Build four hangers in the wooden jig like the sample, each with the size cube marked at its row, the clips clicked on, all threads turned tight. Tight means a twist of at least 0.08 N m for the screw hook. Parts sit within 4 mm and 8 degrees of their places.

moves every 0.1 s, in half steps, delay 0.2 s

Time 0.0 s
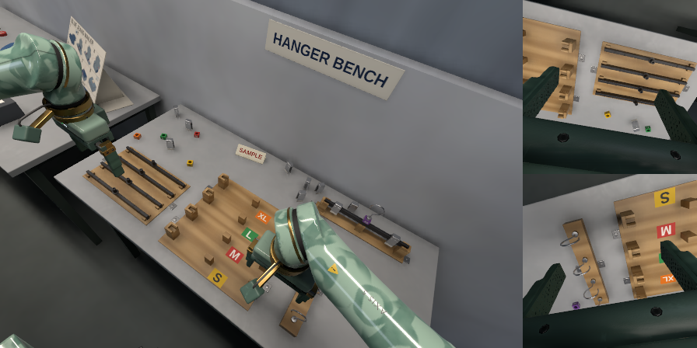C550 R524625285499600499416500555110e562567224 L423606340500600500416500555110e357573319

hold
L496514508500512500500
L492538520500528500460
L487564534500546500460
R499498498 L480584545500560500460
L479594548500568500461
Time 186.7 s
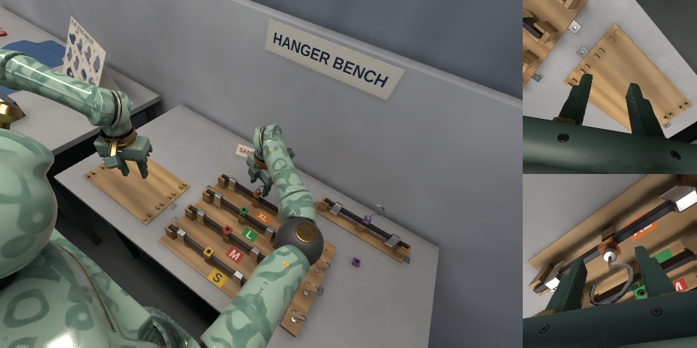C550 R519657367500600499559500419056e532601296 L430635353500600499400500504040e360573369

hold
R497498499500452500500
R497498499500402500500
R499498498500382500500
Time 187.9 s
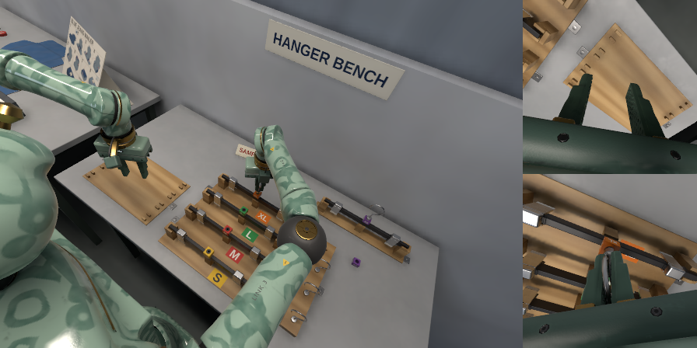C550 R520657367499600500598501483003e533599296 L430634353500600499400500504040e360573369

R499500498500620500500
R499500498500620500500
R499500498500620500500
R498500501500620500500e496522499
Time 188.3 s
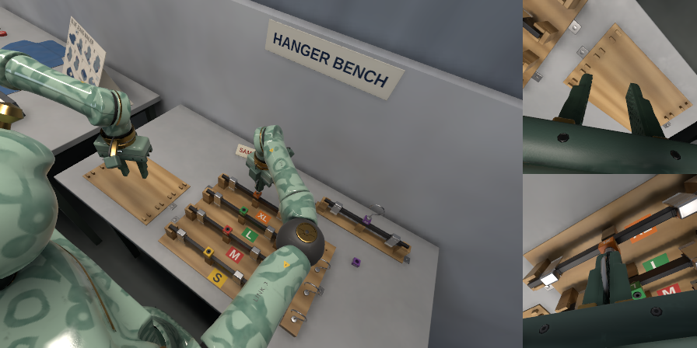C550 R520657367500600499548500412003e532601296 L430634353500600499400500504040e359573369

R498500501500618500500
R500500500502618499500
R499500498503604501540
R500500500501520502540
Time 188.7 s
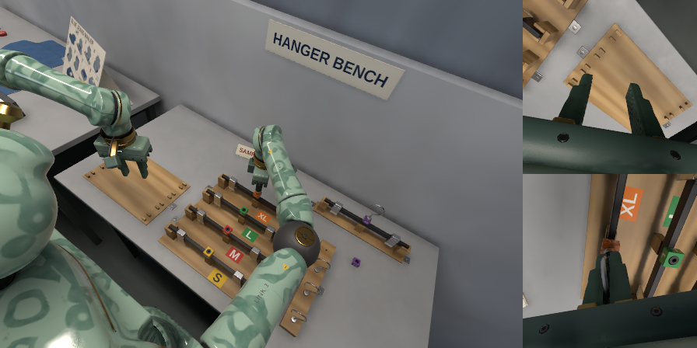C550 R519657367500600499461499408003e532605296 L430634353500600499400500504040e360573369

R500500500500430500538
R500498500500388500500
R499498498500382500500
R499498498500382500500
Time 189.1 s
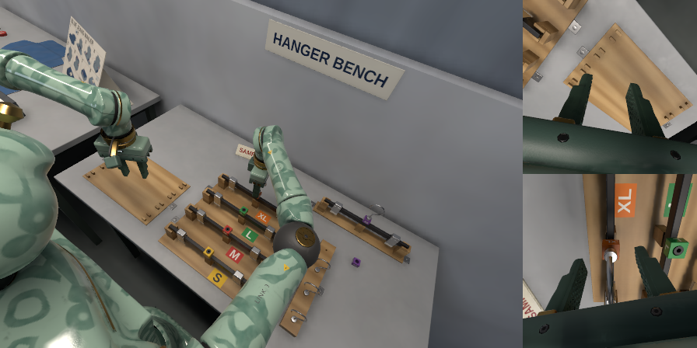C550 R519657367500600499488499401056e532604296 L430635353500600499400500504040e360573369

R500498500500380500500
R500498500500380500500
R499498498500380500500e502492499
R499498498500380500500
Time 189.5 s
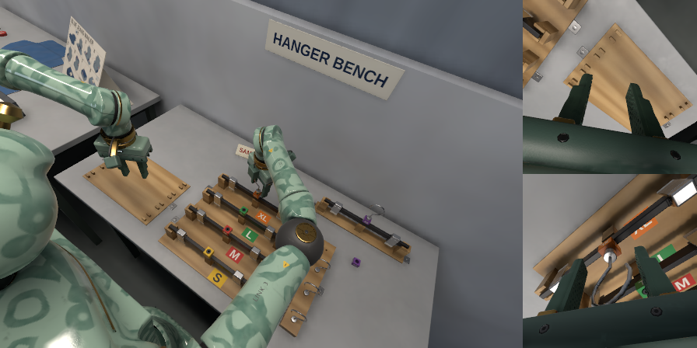C550 R519657367500600500569500428056e532600296 L430635353500600499400500504040e360573369

R500498500500380500500
R500498500500380500500
R499500498500398500460
R499500498500480500460
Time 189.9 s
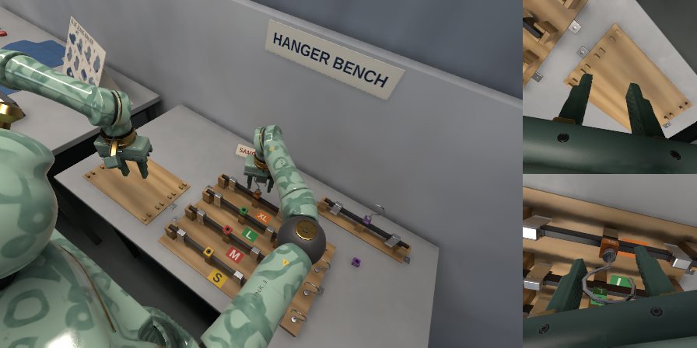C550 R519657367500600500600500510056e532598296 L430634353500600499400500504040e360573369

R499500498500570500462
R500500500500612500500
R500500500500620500500
R499500498500620500500e500520500
